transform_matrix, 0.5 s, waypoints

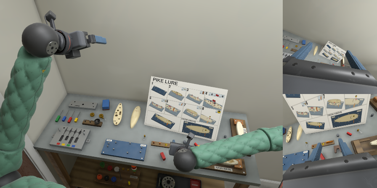R 575 202 984, 79 8 -60, 2 -100 -10, 55. L 559 564 1501, 83 -20 -52, 0 -93 36, 110. Base. Camera -59 242 1879, 72 16 -68, 20 -98 -3
right matrix: 0.609 0.025 0.793 0.575 -0.062 -0.995 0.078 0.202 0.791 -0.096 -0.605 0.984; gripper: 0.055
left matrix: 0.556 0.003 0.831 0.559 0.298 -0.934 -0.197 0.564 0.776 0.357 -0.520 1.501; gripper: 0.110
base: 0.000 0.000 0.000

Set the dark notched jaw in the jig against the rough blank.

right matrix: 0.615 0.000 0.788 0.567 -0.003 -1.000 0.003 0.191 0.788 -0.004 -0.615 0.980
left matrix: 0.555 0.002 0.832 0.559 0.298 -0.934 -0.197 0.564 0.776 0.357 -0.519 1.502
